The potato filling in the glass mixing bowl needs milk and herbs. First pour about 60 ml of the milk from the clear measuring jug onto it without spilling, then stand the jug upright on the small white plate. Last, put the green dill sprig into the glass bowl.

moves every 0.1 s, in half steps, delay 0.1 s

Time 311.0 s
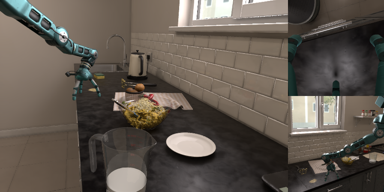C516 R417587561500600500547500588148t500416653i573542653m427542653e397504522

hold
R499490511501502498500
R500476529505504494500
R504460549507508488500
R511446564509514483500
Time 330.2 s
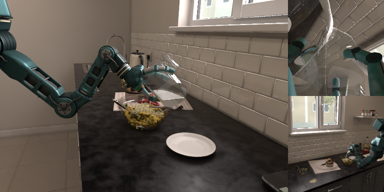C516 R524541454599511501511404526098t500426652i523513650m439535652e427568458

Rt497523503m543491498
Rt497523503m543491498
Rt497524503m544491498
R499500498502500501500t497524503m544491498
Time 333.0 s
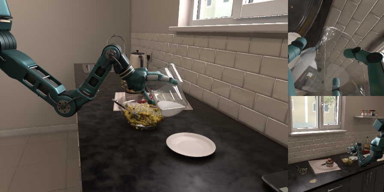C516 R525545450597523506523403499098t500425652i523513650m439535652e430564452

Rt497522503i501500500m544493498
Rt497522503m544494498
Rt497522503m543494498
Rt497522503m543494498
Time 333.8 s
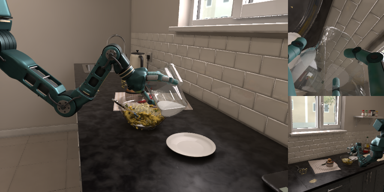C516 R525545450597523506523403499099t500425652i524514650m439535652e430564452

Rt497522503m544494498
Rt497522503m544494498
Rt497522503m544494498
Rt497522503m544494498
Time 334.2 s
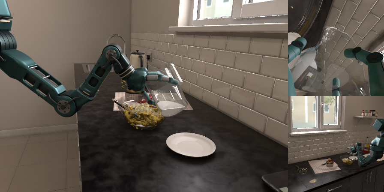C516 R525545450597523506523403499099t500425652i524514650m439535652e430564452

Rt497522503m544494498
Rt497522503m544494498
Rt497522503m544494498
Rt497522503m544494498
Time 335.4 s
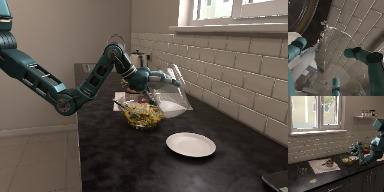C516 R528545446596525508526404491099t500425652i524514650m439535652e432561447

R532494434536504514500t497522503m544494498
R534500440538508514500t497522503m544494498
R533504450537514512500t497522503m544494498
R531510464534518511500t497522503m544494498
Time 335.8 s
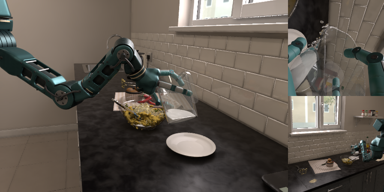C516 R535544432594532512534412466099t500425652i524514650m439535652e436550436

R531512472534522509500t497522503m544494498
R531514478534524509500t497522503m544494498
R528514481531524507500t497522503m544494498
R528516483531526507500t497522503m544494498
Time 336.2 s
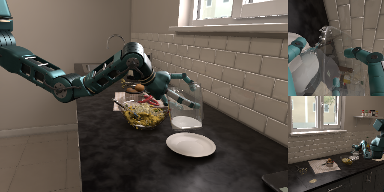C516 R542547425593536507533427440099t500425652i524514650m439535652e438543431

R529516485531526507500t497522503m544494498
R526510488529524506500t497522503m544494498
R522502489526522503500t497522503m544494498
R516506491519516501500t497522503m544494498
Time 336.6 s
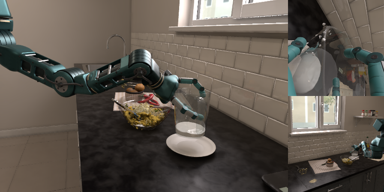C516 R548551422592540499523445420099t500425652i524514650m439535652e440538430

R508518493513510500500t497522503m544494498
R503530495506506500500t497522503m544494498
R499534498t497522503m544494498
R498524501t497522503m544494498
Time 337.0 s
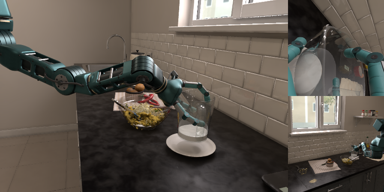C516 R550555420591541495515454412099t500425652i524514650m439535652e440537430

Rt497522503m544494498
Rt497522503m544494498
Rt497522503m544494498
Rt497522503m544494498
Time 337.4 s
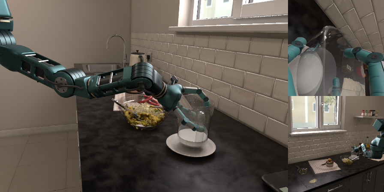C516 R550558420591540495515454412099t500425652i524514650m439535652e439538430

Rt497522503m544494498
Rt497522503m544494498
Rt497522503m544494498
Rt497522503m544494498
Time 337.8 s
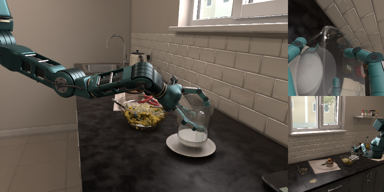C516 R550558420591540495515454412099t500425652i524514650m439535652e439538430

Rt497522503m544494498
Rt497522503m544494498
R498506501t497522503m544494498
R496522501499500502500t497522503m544494498
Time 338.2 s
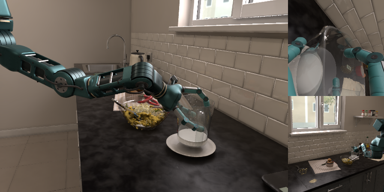C516 R550558420591540495515454412099t500425652i524514650m439535652e439538430

R496528501t497522503m544494498
R497522503t497522503m544494498
R499516502t497522503m544494498
R498512501t497522503m544494498
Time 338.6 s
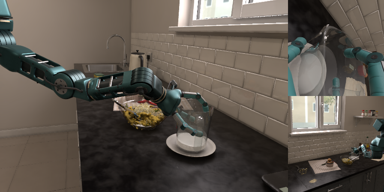C516 R550563420591541494516454413099t500425652i524514650m439535652e439540431

R498508499t497522503m544494498
R498504499t497522503m544494498
Rt497522503m544494498
Rt497522503m544494498
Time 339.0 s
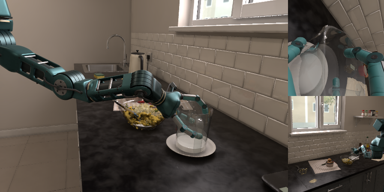C516 R550565420591541494515454413099t500425652i524514650m439535652e439541431

Rt497522503m544494498
Rt497522503m544494498
Rt497522503m544494498
Rt497522503m544494498
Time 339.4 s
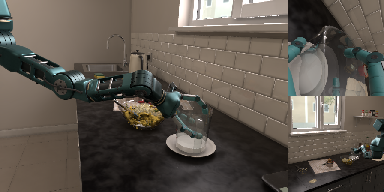C516 R550565420591541494516453413099t500425652i524514650m439535652e439541431

Rt497522503m544494498
Rt497522503m544494498
Rt498512503m526492501
R500500500t500502501m505499501
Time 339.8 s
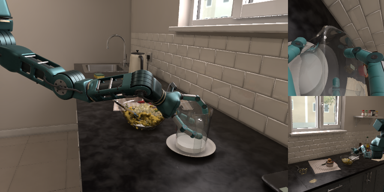C516 R550565420591541494516453413099t500425652i524514650m439535652e439541431

R500498500t500499500i501500500m499500500
Ri502501500m499501500
R491496498t500500499i503501500m499501500
R470490498t500499500i503502500m499501500
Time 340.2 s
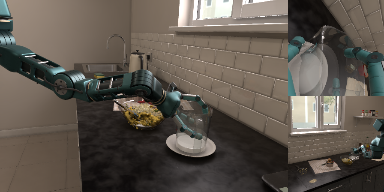C516 R550565420591541494516454413103t500422651i524514650m437537652e439540431

R450482500t500498500i510506501m495503500
R434470501501500498500t500496501i521512502m490506500
R425460502t500493501i529517502m489506500
R428452503t500497502i531518502m495503501
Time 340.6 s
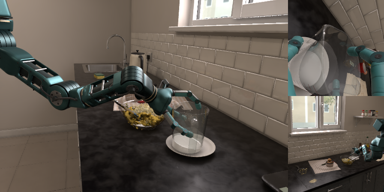C516 R541561420591541494515454413117t500419651i534520651m431540652e433552431

R445456504t500498501i529517500m501500501
R471476502t500499500
R492492500t500499500
Rt500501500
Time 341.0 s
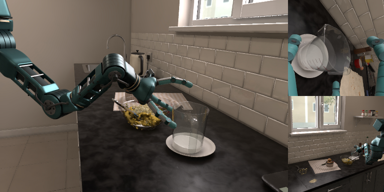C516 R529553421591540494515454412148t500415652i570540653m426543652e429558431

hold
hold
hold
R488470502t500506500i495497500m505497500
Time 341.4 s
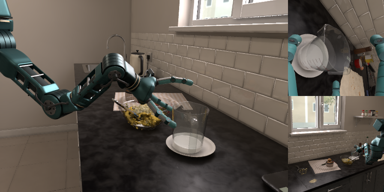C516 R529553421591541495515454412148t500416652i573542652m427542653e429558430

R476442509501500502500t500511500i490494500m510494500
R469436543504504507500t500512500i490494500m510494500
R473452585507510515500t500509500i490494500m509495500
R485478617509512522500t500506500i490494500m509495500
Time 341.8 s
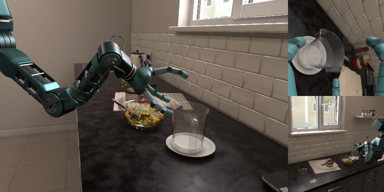C516 R525544424590542494515456412131t500426653i564537653m436537653e430556431

R495500631510514526500t500505500i490494500m510495500
R498510634510514526500t500505500i490494500m509495500
R496510633512514526500t500507500i490494500m510495500
R494508633512514526500t500508500i490494500m510494500
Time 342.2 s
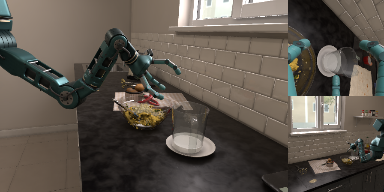C516 R523543450581558489513464408109t500433653i552530653m446531653e437553447

R493508631512514526500t500508500i490494500m510494500
R492508632511514524500t500508500i490494500m510494500
R490508633512514526500t500508500i495497500m510494500
R488506633514514525500t500509500i496497500m504497500
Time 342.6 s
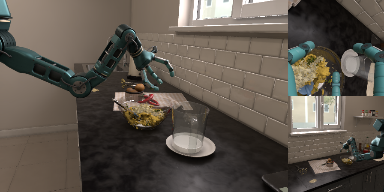C516 R522545478567573487509475404085t500443653i541523653m458524653e440548465

R483502630514514525500t500509500i496498500m505497500
R478502630513512523500t500512500
R474500631515512523500t500505499i491495498m510494498
R469500628517514522500t500501500i499500500m501499500
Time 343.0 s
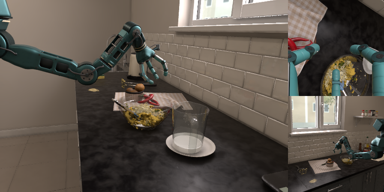C516 R518546506551585488502485401069t500454653i536521653m464521653e441538481

R467498627518514524500t500503499i498499499m501499499
R465496625518514524500t500503500i503502500m496502500
R462494624519514521500i502501500
R460496623519514521500
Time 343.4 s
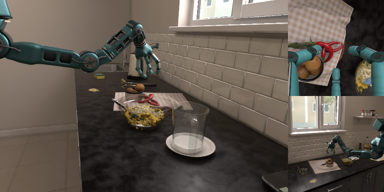C516 R511546533534594494493496400061t500459652i533519652m467519652e440527495

R460500618519514521500
R467514598516512518500
R476534572512508513500
R489546539
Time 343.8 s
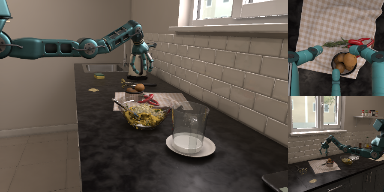C516 R503547557519598503483506402063t500460652i534520652m465520652e436514505

R498544513
R502528501
hold
hold
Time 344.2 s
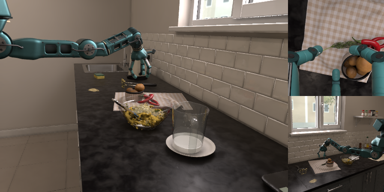C516 R501556563517598506481509402063t500460652i534520652m465520652e435517507

R499500498
hold
hold
hold
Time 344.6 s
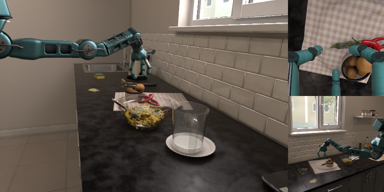C516 R501556562517598506481509402063t500460652i534520652m465520652e435517506

hold
R502522499500504500500
R506548498500506500500
R505570496500506500500
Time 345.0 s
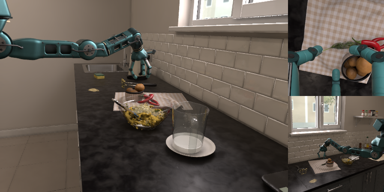C516 R501557562517598506480509402064t500460652i534520652m465520652e435518506

R508574498500506500500
R504572499
R500562500
R500548500
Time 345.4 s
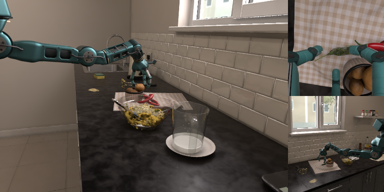C516 R503572562517598505476509403064t500460652i534520652m465520652e434525506

R500536500
R500528500
R500524500
R500514500
